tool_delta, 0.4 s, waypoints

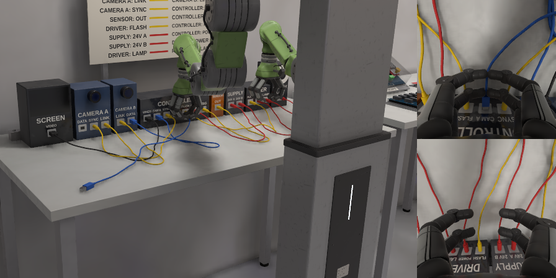R 231 477 1987, 0 100 0, -84 -1 -55, 40, tips 19 -28 131, 18 28 131, -18 28 130, -18 -28 131. L -67 515 1848, 0 100 1, -81 0 -59, 0, tips 18 8 131, 18 -6 132, -18 -9 131, -18 8 131. Base. Camera 551, 1 30 95, 100 -2 0

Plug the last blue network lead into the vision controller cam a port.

R500501500500500500499t500500500i500500500m500500500r500500500 L489500502500499500500t500495497i500507496m500505497r500495497 B500500500
